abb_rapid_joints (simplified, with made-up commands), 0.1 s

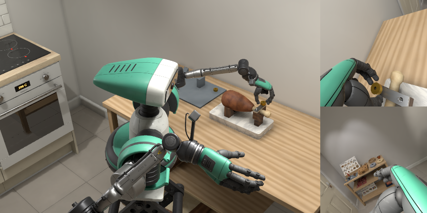R joints 89 123 -33 138 82 -65 119, 346 -399 534, 88 28 -37, 34 -94 8, 96, tips 15 -12 123, 21 106 124, 4 106 125, -13 107 122, -28 104 102. L joints 27 73 -13 94 65 -66 15, 520 486 157, 0 1 -100, -99 -13 0, 30, tips 15 -24 124, 24 -70 125, 6 -69 125, -10 -40 62, -21 -39 56. Torso joints 305. Base. Camera 213 -1267 1325, -10 82 -56, 100 7 -6
T_ROB_R: MoveAbsJ [88.9,122.9,-33.0,137.9,81.6,-65.4,119.3], v10, fine, tool0;
T_ROB_R: g_MoveTo 96.0;
T_ROB_R: Set_thumb [14.9,-12.0,123.1];
T_ROB_R: Set_index [21.1,105.6,124.2];
T_ROB_R: Set_middle [3.9,106.3,125.3];
T_ROB_R: Set_ring [-12.6,106.7,121.6];
T_ROB_R: Set_little [-28.1,104.4,102.2];
T_ROB_L: MoveAbsJ [27.0,72.9,-12.9,93.5,64.9,-66.1,15.4], v10, fine, tool0;
T_ROB_L: g_MoveTo 30.3;
T_ROB_L: Set_thumb [14.6,-24.0,124.2];
T_ROB_L: Set_index [24.2,-69.6,125.4];
T_ROB_L: Set_middle [5.8,-69.0,124.9];
T_ROB_L: Set_ring [-9.7,-40.0,62.4];
T_ROB_L: Set_little [-21.3,-38.5,55.6];
Set_torso [304.8];
Set_base [0.0,0.0,0.0];

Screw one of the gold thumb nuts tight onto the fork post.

T_ROB_L: MoveAbsJ [32.0,69.2,-17.4,97.3,47.3,-77.4,44.2], v200, fine, tool0;
T_ROB_L: g_MoveTo 30.2;
T_ROB_L: Set_thumb [14.8,-24.5,124.2];
T_ROB_L: Set_index [24.2,-69.8,125.4];
T_ROB_L: Set_middle [5.8,-68.9,124.9];
T_ROB_L: Set_ring [-9.8,-40.6,64.2];
T_ROB_L: Set_little [-20.8,-38.3,56.9];
Set_base [-0.1,0.0,0.0];
